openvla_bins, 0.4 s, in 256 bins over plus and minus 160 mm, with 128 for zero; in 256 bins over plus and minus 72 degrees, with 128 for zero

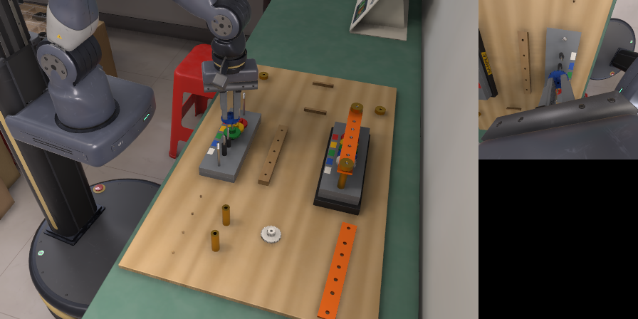R -20 -104 943, 0 72 70, -99 7 -8, 14. Base. Camera 1521, 0 -72 -70

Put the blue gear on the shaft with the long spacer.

124 133 131 128 128 128 0 128 128 128
